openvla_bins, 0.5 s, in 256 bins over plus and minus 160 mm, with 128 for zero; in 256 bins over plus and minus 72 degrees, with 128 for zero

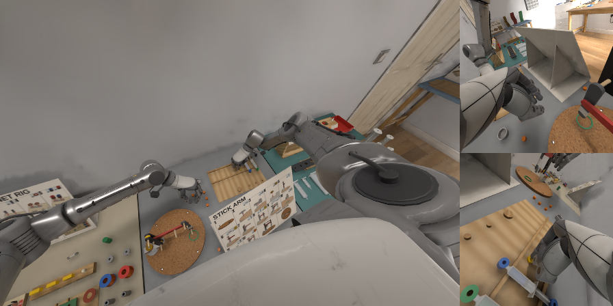R 60 96 974, 0 61 79, -85 42 -33, 0, tips 23 48 87, 18 52 135, 6 47 81, -11 43 71. L -169 218 703, 9 82 57, -96 23 -17, 10, tips 16 -37 134, 25 -64 135, 7 -64 135, -11 -65 131. Base. Head -24 52. Camera 851, 0 -61 -79

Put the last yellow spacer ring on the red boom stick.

99 132 125 128 128 128 0 128 128 128 128 128 128 128 128 128 128 128 128 128 128 128 128 128 128 26 128 128 128 128 128 128 128 128 128 128 128 128 128 128 128 128 128
